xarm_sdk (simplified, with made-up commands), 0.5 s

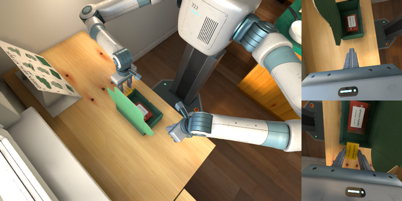R 498 -132 117, -1 0 -100, 100 -3 -1, 46. L 532 203 201, -1 -34 -94, -100 3 0, 0. Base. Camera 832 271 983, -39 -26 -88, -68 73 9
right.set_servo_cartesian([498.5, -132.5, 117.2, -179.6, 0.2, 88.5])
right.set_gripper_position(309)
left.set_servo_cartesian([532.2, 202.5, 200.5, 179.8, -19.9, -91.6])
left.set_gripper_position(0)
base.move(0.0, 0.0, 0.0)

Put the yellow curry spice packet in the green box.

right.set_servo_cartesian([506.0, -6.2, 91.6, -179.7, -0.1, 88.5])
right.set_gripper_position(272)
left.set_servo_cartesian([532.1, 203.0, 200.7, 179.8, -19.9, -91.6])
base.move(-0.1, 0.0, 0.0)
